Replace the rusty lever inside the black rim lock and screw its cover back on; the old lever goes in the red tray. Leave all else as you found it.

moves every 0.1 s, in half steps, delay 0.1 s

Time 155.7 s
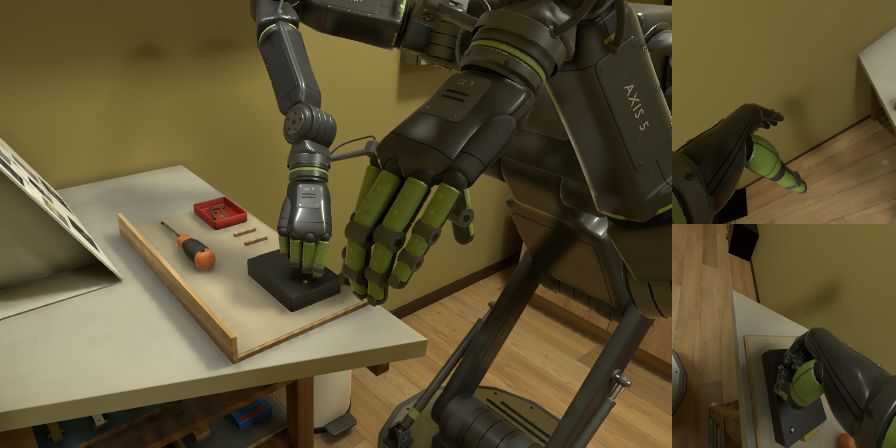C526 R495610428500600500503500400000t518536606i519555608m506544574r490540566l478539559e472517512 L516551343500600500579500561096t515512623i521394624m504394625r487393622l472396602e581562359

R503500503500502500500m500500497r500500497l501500497
Rt501504499i501495498m500500497r500501498l501501498e497516511
R501500504500502500500m500500497r500501498
R503500506500520500500t501505498i501494497m500500497r499501498l500501498e496540517
R501502507501550499500t501506497r499501497
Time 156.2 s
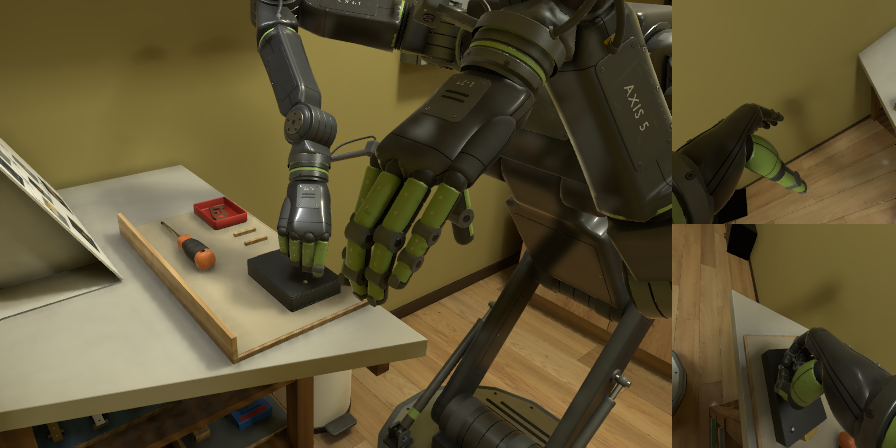C526 R495610428500600500501500400000t518537606i519555608m507544569r491541562l479540555e472520514 L516551343500600499579500561096t515512623i521394624m504394625r487393622l472396602e581562359

R501502507501570499500i501493496m500500498l500500498
R501502507501578501500t501507496i501492496m500501498r500501498l500500498
R501502507501580501500i502491496m500501498r500501498l500501498
R503502506500578500500t501508496m500501498r500501498
R503500506500578500500i502491495m500500498e504518432
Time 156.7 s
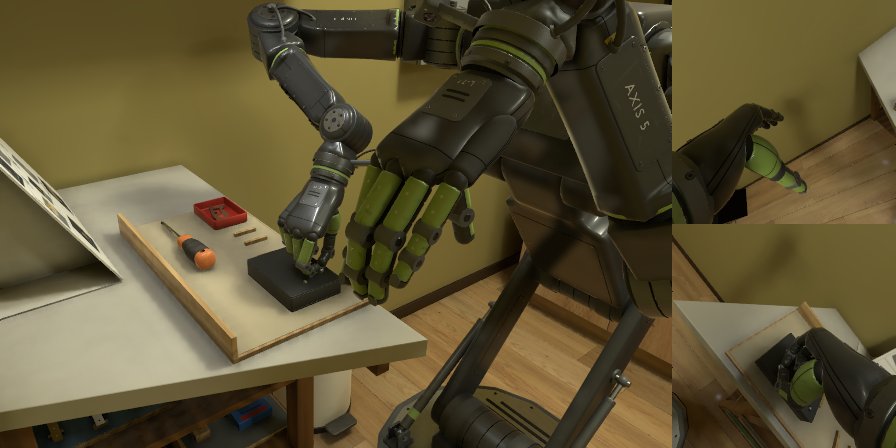C526 R495609429500600501444501417000t518537606i519555608m507545565r490542558l478541552e471534512 L516551343500600499579500561096t515512623i521394624m504394625r487393622l472396602e581562359

R505502506501578501500
R504502504501578501500
R504500504500578500500
R504500504501576499500e520510429
R505500503503576500500e521478422
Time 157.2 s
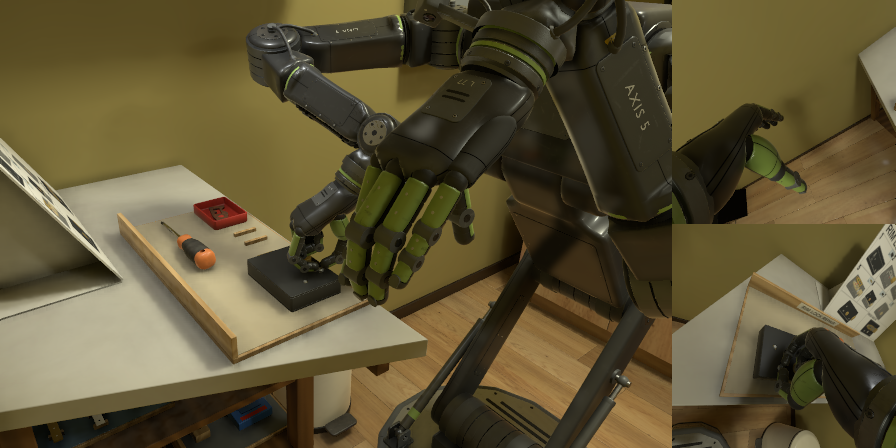C526 R495609429500600499403500477000t518537606i520555608m507545563r490543557l478542552e473541494 L516551343500600499579500561096t515512623i521394624m504394625r487393622l472396602e581562359

R504500502501560501500e521466433
R503500500500530500500e513476464
R501500501t501505498i500496498
Rt501500500i500499500
R500500503500476500500t500498500i500502500
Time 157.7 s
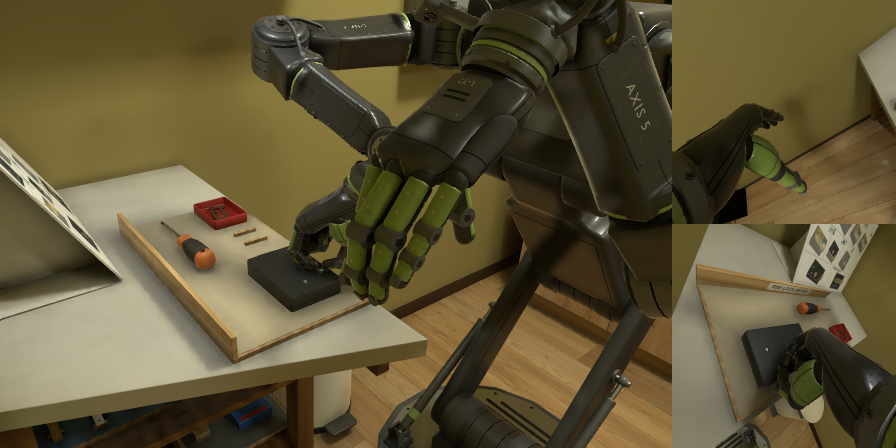C526 R496609430500600500402500519000t517537606i520555608m507545563r490543557l478542552e476535481 L516551343500600500579500561096t515512623i521394624m504394625r487393622l472396602e581562359

R499500501500440500500t500496500i500504500
R497500500499414501500t500496500
R497498500499406501500t500498500i500504500m500500502r500499501l500499501e479462570
R497496500497404500500i499502500m500499505r500498503l501498503
R499496499497406500500m500498507r500499503l500499502
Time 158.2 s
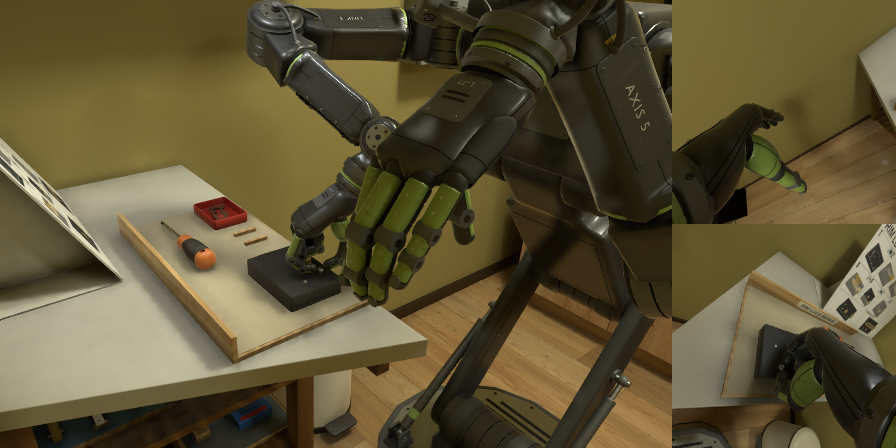C526 R495610429500600501407500463004t518533606i520559608m507545564r490542557l478541552e473529492 L516551343500600500579500561096t515512623i521394624m504394625r487393622l472396602e581562359

R500496497499406499500i499501500m500499507r500497504l501498503e489488590
R500496497499406499500i499501500m500500505r500499505l500499505e493508592
R499496499497406500500m500501503
R502498496497404500500m500500502r500501503
R500494494497426500500
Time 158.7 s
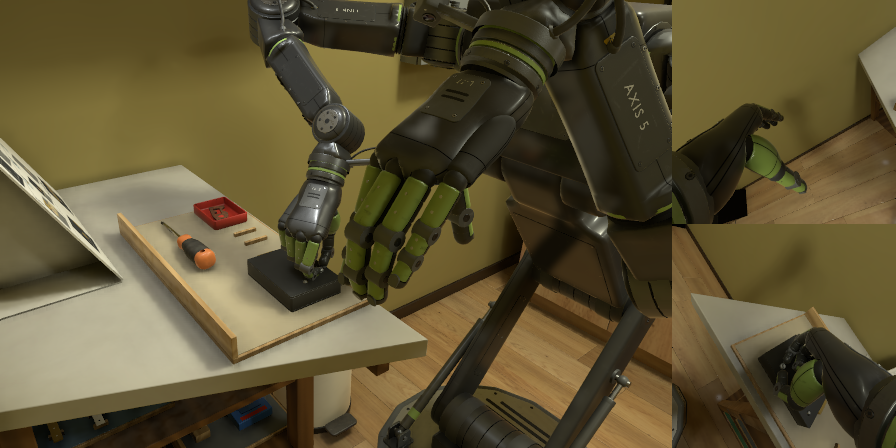C526 R495610429500600501470502405004t518533606i518561607m507543573r490540564l478539558e471525513 L516551343500600499579500561096t515512623i521394624m504394625r487393622l472396602e581562359

R499494496497466500500r500500501l501500501
R500496497497492500500r500500501
R501496501
hold
Rt500505500i500496500
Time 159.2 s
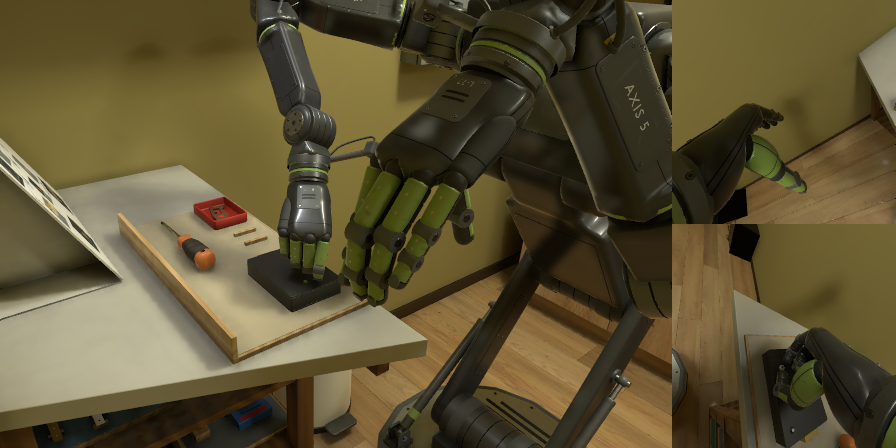C526 R495610428500600500503500400004t518533606i518561607m507543574r490540566l479539560e472517512 L516551343500600500579500561096t515512623i521394624m504394625r487393622l472396602e581562359

hold
Ri500495500
R501500501500502500500i501495500e497516508
R501498501500504500500t500496500i501495500
R503498503500504500500t500497500i500499500
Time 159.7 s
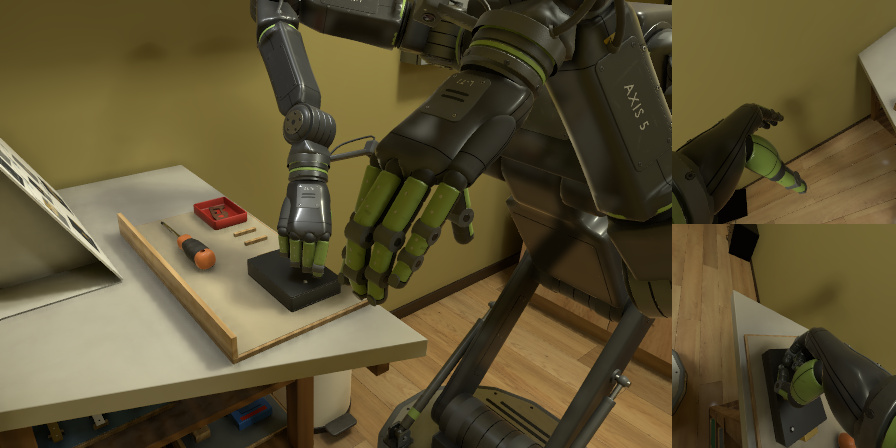C526 R495610428500600500502500400000t518537606i519556608m507543574r490540566l479539560e472519513 L516551343500600500579500561096t515512623i521394624m504394625r487393622l472396602e581562359

R504502504500520500500t500501498i500497497m500500499r500500499l500500499e495540521
R503502506500550500500m500500498r500500497l500500498
R500500508500570500500t500504498i501496498m500500497
R500500508500578500500m500500497r500500497l500501498
R501500507500578500500i501495498m500500497l500501498
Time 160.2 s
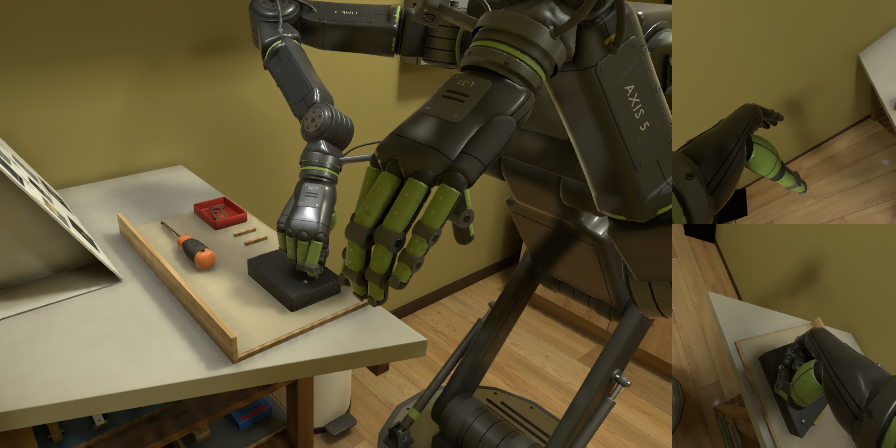C526 R495609428500600500470500405000t518537605i519556607m507543572r490540564l479539558e471530516 L516551343500600500579500561096t515512623i521394624m504394625r487393622l472396602e581562359

R503500506500578500500t501503499i501494497m500500497r500501498l501501498
R504500504503578500500t501504499m500500497r500501498l500501498e504516424
R507500505503576500500t501505498i501493497r500501498l500501498
R505500503501576501500m500501498r500501497l500500498
R505500503500578500500t501507497i502492496m500501498l500500498
